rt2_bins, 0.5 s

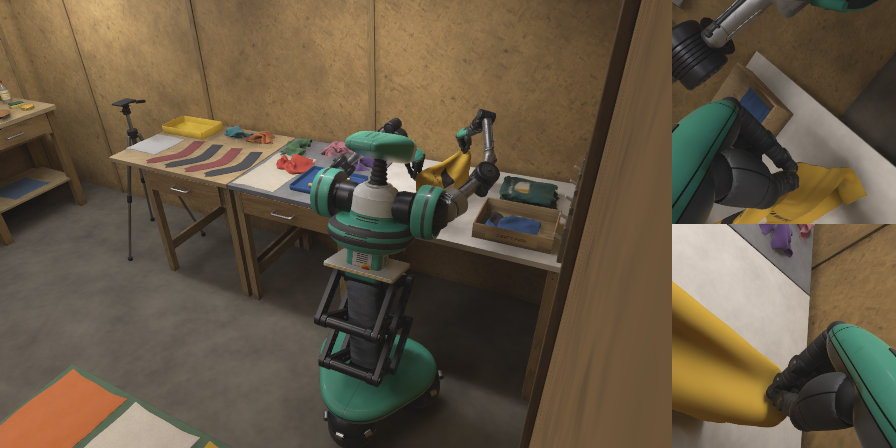R 709 -166 222, 22 -8 -97, 31 95 -1, 0, tips 12 46 123, 21 48 125, 1 52 128, -12 47 121, -28 49 109. L 351 -47 239, 12 -2 -99, 28 96 1, 0, tips 13 -40 125, 17 -51 125, 6 -45 63, -10 -43 56, -22 -42 51. Base. Camera -1395 -652 1164, 74 42 -53, 46 -89 -5

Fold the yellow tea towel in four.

0 119 100 100 133 140 128 254 128 128 128 128 128 128 128 128 128 128 128 128 128 128 128 119 100 99 128 132 128 255 128 128 128 128 128 128 128 128 128 128 128 128 128 128 128 128 128 128
